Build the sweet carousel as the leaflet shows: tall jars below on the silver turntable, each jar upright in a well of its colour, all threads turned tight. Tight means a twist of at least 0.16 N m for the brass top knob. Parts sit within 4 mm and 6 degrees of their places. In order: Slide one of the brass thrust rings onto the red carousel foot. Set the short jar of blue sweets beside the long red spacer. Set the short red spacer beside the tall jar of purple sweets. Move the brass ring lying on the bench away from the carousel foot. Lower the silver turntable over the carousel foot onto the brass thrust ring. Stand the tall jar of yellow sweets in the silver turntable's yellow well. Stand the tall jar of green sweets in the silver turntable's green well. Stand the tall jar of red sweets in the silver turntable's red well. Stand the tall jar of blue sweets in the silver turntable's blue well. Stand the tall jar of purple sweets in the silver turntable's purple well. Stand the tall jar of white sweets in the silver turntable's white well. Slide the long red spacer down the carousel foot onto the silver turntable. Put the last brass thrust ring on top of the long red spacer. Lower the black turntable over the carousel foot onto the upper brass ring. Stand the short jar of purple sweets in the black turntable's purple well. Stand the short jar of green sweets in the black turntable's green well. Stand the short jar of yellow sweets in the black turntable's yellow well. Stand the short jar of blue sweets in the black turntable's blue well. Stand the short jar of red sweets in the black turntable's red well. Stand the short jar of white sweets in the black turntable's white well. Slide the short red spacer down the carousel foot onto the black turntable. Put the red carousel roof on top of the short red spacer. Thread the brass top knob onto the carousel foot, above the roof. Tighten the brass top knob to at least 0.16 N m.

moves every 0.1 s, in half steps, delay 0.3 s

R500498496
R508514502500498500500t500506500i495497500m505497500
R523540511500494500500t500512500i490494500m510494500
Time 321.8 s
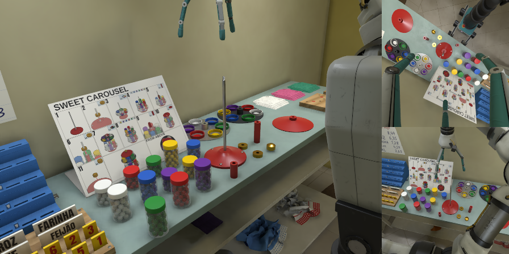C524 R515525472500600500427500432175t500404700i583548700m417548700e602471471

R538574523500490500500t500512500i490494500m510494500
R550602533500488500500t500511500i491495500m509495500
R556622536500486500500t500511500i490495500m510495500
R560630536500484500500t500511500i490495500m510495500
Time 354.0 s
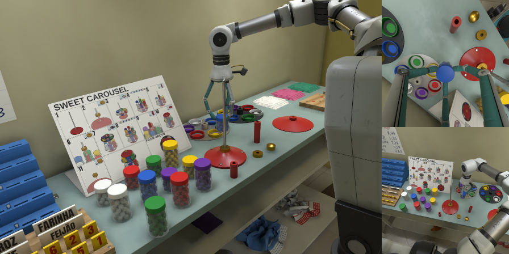C524 R527607506500600500449500414043t500472699i524514699m476514699e611514497

R525556503
R510536498
hold
hold
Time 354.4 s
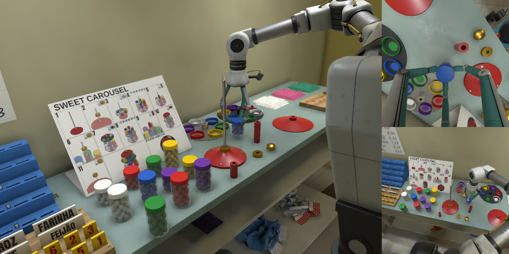C524 R540614510500600500448500415043t500472699i524514699m476514699e625519497

hold
hold
Rt500508498i489493497m511494497
R499498497500502500500t500501500i500500501m500500501
Rt500499500i501500500m499500500
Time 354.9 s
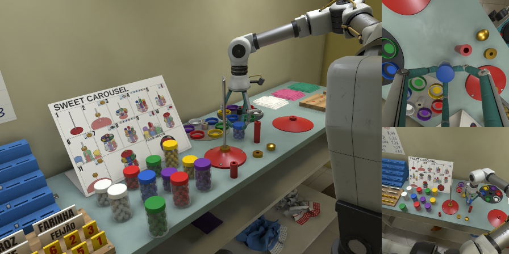C524 R541618510500600500447500415043t500472699i524514699m476514699e626521498

R499492497500500500500t500499500i501501500m499501500
R499464497t500498499i501501499m498501499
R499426497t500498500i502501500m498501500
R499388497t500493501i506503500m494503500
R501368494t500494501
R508362479500498500500
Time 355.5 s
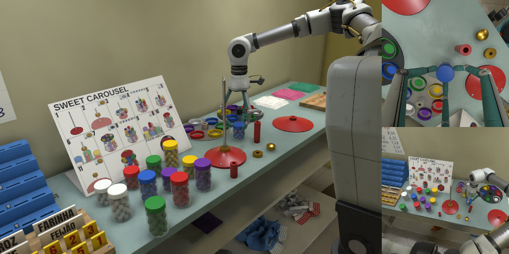C524 R541617510500600500447500415047t500470699i526516700m474515699e626521498

R516368463501494498500e526456484
R529392432501482498500e537464483
R541420407501468498500e546476483
R550452384498460499500e554492484
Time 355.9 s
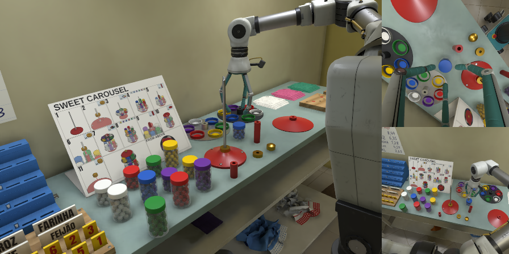C524 R541599509500600500447500415060t500463699i531518700m468518699e629515496

R551472372498456499500
R544484364498454499500
R529490358500452500500
R504492360500450500500
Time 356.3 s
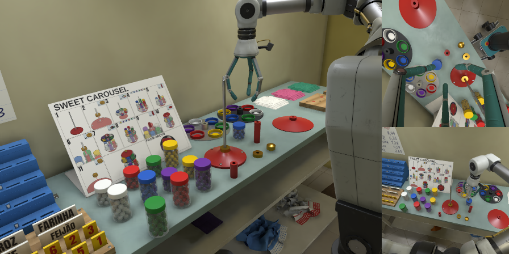C524 R546585497500600500459500409060t500463699i532519700m468518699e635510493

R478492362498450499500e453468501
R448492370499450497500e415456505
R425492379499452497500
R409496386498454499500
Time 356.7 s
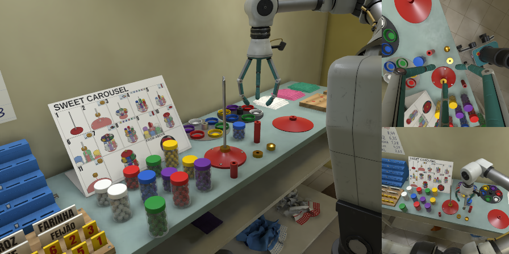C524 R552583476500600501483501401060t500463699i532519700m468518699e639510492

R401504396498456499500
R407526408497460501500
R420550421499466502500
R443580443499476502500e412522502
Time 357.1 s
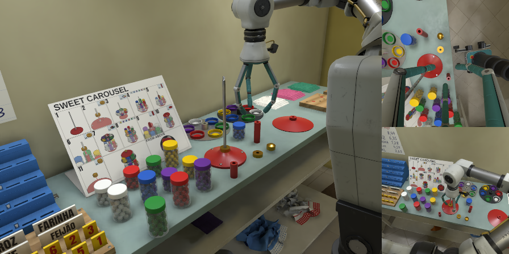C524 R542582457501600501510501400060t500463699i532519700m468518699e622502492

R465600463e438534508
R485614481e455544509
R495616491
R500610496
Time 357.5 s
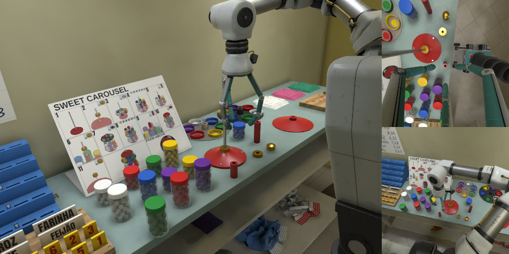C524 R529588444501600500529500404060t500463699i532519700m468518699e601501492

R499596497
R499566497
hold
hold
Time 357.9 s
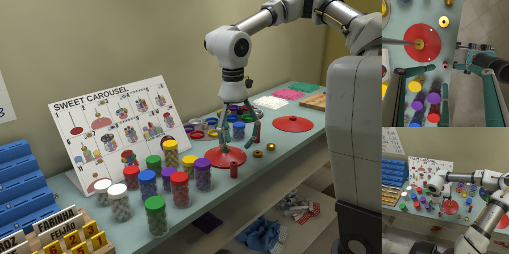C524 R527606442501600500531500405060t500463699i532519700m468518699e594508493

R502502496
hold
hold
hold
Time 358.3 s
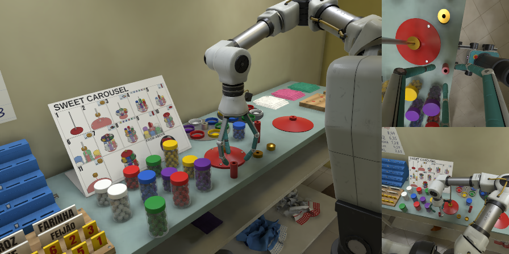C524 R527614442500600500531500405060t500463699i532519700m468518699e592512494

hold
R499514497t500505500i496497500m504498500
R499530497
R499542497i496497500m504498500
R499542497t500505500i495497500m504497500
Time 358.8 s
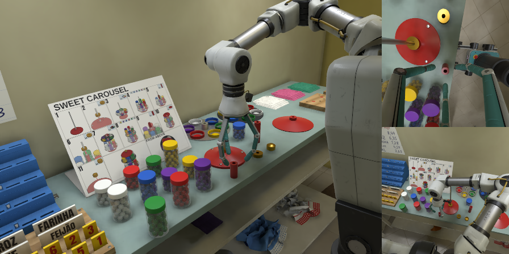C524 R527615442500600500531500405060t500463699i532519700m468518699e592512494

R499528497i495498500m504497500
Rt500505500i495498500m504497500
Rt500504500i495498500m504498500
R501500498t500504500i496497500m504498500
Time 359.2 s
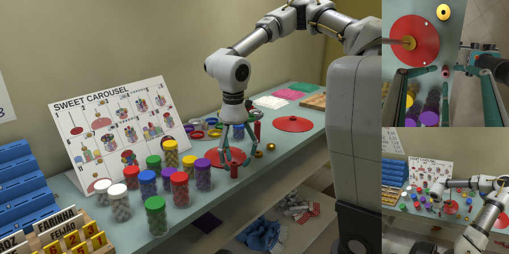C524 R527621442500600500531500405047t500470699i526515700m473515699e590515494

Rt500504500i496497500m504498500
Rt500504500i496497500m504498500
Rt500504500i495497500m504498500
Rt500504500i495498500m504498500
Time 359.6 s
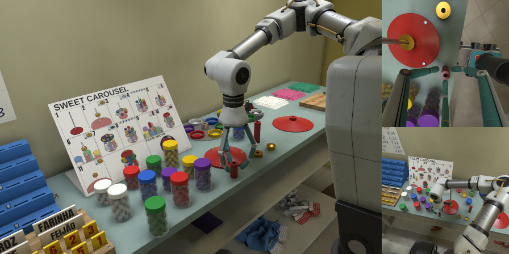C524 R527622442500600500531500405036t500475699i520512700m478512699e590516495

Rt500504500i495498500m504498500
Rt500504500i495497500m504498500
Rt500504500i496497500m504498500
R498494495t500504500i500499500m501500500
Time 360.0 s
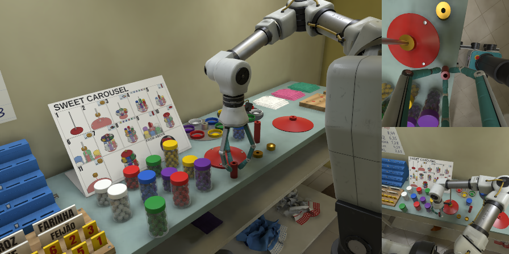C524 R527622442500600500531500405024t500481699i515509700m483510699e590517495

R489470481t500504499i494497498m505497498
R475444464t500508497i488493495m511493496e477464484
R459426442t500511495i482490492m516489493
R449432426t500511496i484490493m516490494
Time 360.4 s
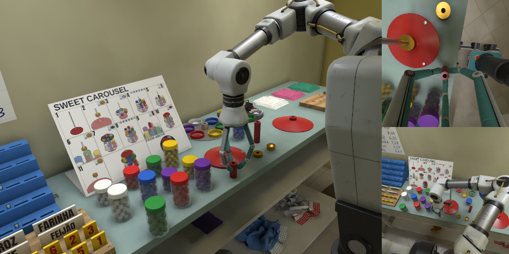C524 R527622442500600500531500405020t500484700i513508700m485509700e590516495

R456482434i485491494m515491494
R469536454i486491494
R485564477
R495562488499500502500
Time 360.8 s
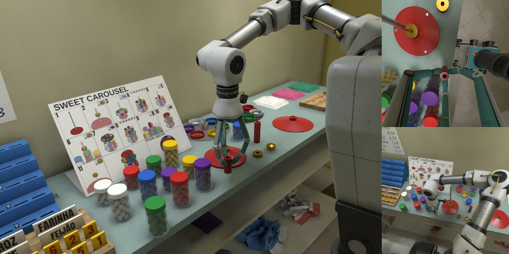C524 R521612434500600500531500405017t500484699i511507699m486508699e583510491

R498540495
hold
hold
hold
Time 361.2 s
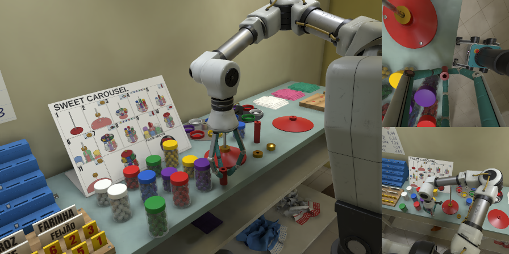C524 R518621430500600500531500405017t500484699i511507699m486508699e575514489

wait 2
Rt500506498i493495497m508496497
R499498497500502500500t500501500i500500501m500500501
Rt500499500i501501500m499500500
R499492497500500500500t500498500i501501500m498500500
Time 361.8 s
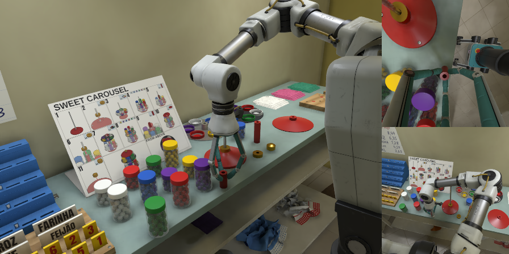C524 R518622430500600500531500405017t500484699i511507699m486508699e575516489

R501464498t500498500i501501499m498501499
R501430498t500497500i502501500m498501500
R500408496t500493500i508504500m495503500e529450496
R500406496t500495500i508504500m495503500
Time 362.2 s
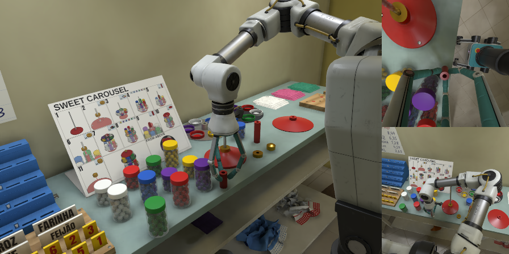C524 R518622430500600500531500405021t500482699i513508700m484509700e575516489

R500432496t500496500
Ri503501500m498501500
R501484498
hold
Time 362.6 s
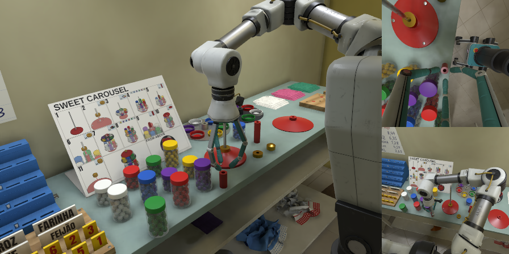C524 R518611430499600500531500405033t500476699i519512699m480511699e578509488

hold
hold
B499501500
B495507499
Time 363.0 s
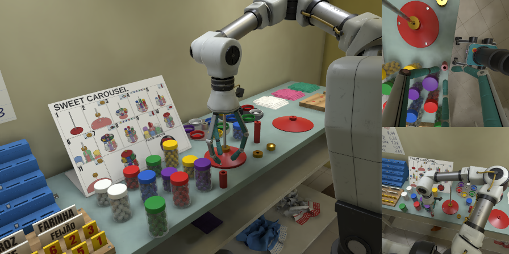C524 R518606430500600500531500405037t500475699i522513699m478512699e579507488

B487520496
B479533494
B473543492
B470547492
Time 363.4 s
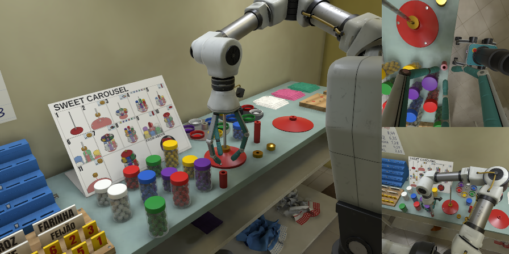C524 R518606429499600499531499405037t500475699i522513699m478512699e579507487

B471545492
B476536493
B484523495
hold
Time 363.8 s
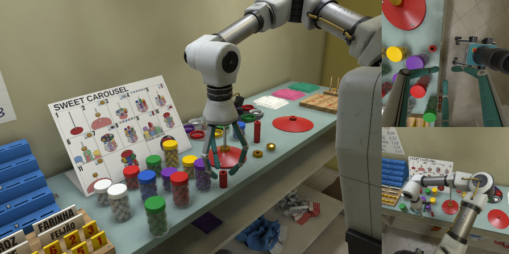C524 R513606408500600500529500404037t500475699i522513699m478512699e575506467

hold
hold
hold
hold
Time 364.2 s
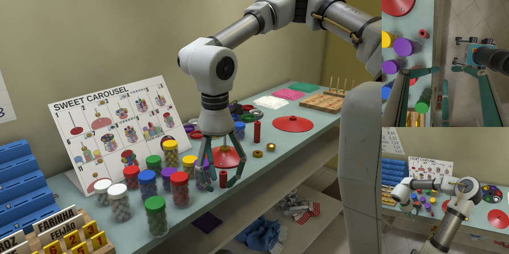C524 R511606398500600500528500404037t500475699i522513699m478512699e576507455

hold
hold
hold
hold
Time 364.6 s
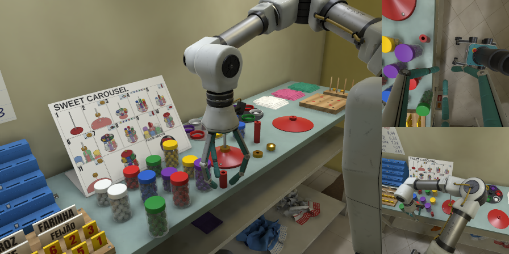C524 R513606401499600500528500404037t500475699i522513699m478512699e577507457

hold
hold
R514496524t500493500i506503500m494503500
R530494551t500491500i508505500m492505500
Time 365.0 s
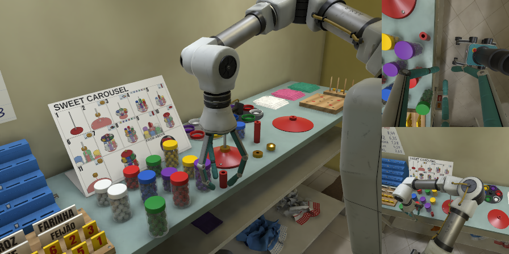C524 R512606400500600500528500404037t500475699i522513699m478512699e575507456

R550502585i507504500
R562512606500498500500
R567524620
R570528623e629536524
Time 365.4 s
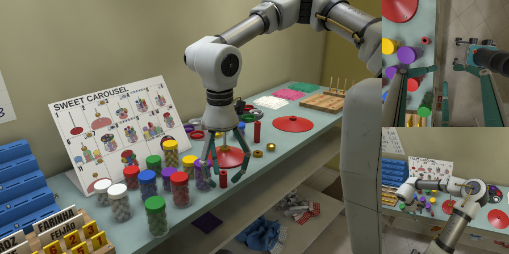C524 R514606404500600500528500404051t500467699i528516699m472516699e579507457

R571530626501498498500e628536517
R573530626e625534509
R573530626503498499500
R571530626
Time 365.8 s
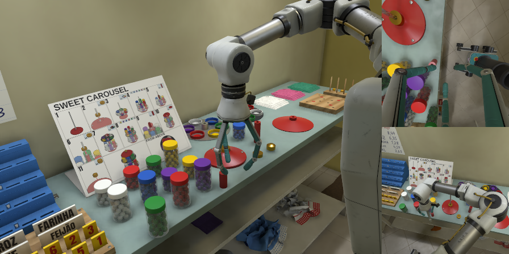C524 R525609423499600499529499404055t500466699i529517699m470517699e599512463

R572530624503498499500
R571530626
R571530626501498498500e589534487
R572530624e578530487
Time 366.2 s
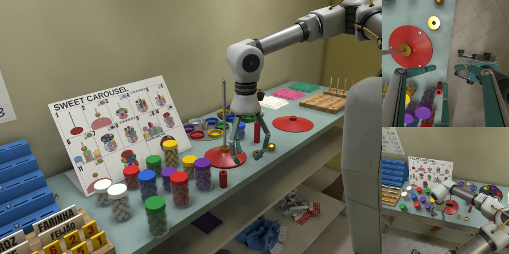C524 R536614443500600499530500405055t500466699i529517699m470517699e618518464

R562534606502498501500e560528487
R550536585502498501500
R531528553
R516516527
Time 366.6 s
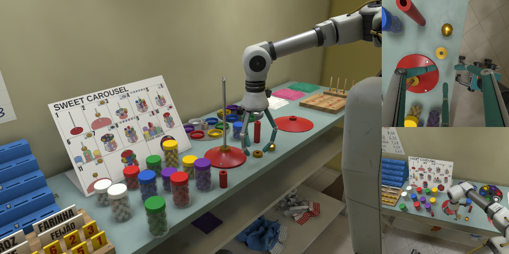C524 R547619463500600499531499405055t500466699i529517699m470517699e632523462

hold
hold
hold
hold
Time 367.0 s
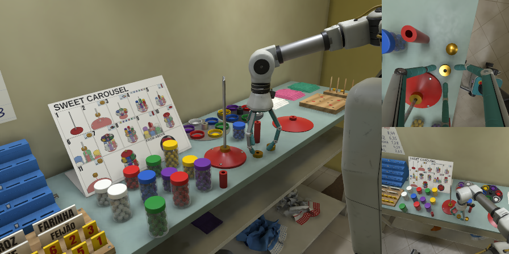C524 R552624473500600500531500405055t500466699i529517699m470517699e637526461

hold
hold
hold
R497496497
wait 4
R502510496t500504500i496498500m504498500
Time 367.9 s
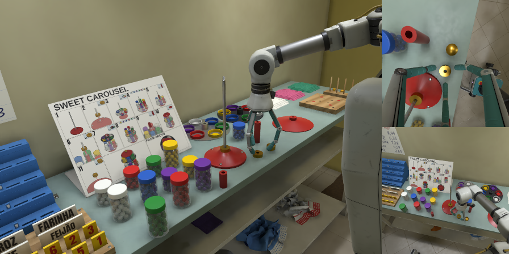C524 R552624473500600500531500405055t500466699i529517699m470517699e637527461

R502522496
R502530496i496498500m504498500
R499528497t500504500i496497500m504497500
R499518497i496497500m504497500
R499508497501500498500t500504500i496498500m504498500
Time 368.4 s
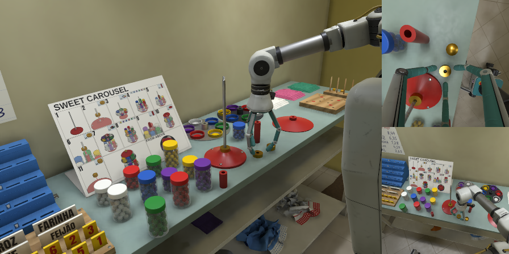C524 R552625472500600500531500405049t500469699i527516699m473516699e637527461

Rt500504500i496498500m504498500
Ri496498500m504498500
Rt500504500i496498500m504498500
Rt500503500i496498500m504498500
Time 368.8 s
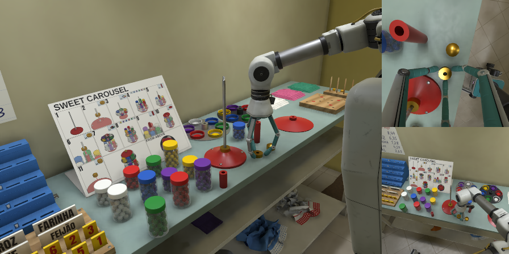C524 R552629472500600500531500405039t500473699i522513699m477513699e636528462

Rt500504501i501500500m499500500
Rt500502500i496497499m504497499
R501492498t500507498i489493496m511494496
R503466497t500511496i482490494m518489494
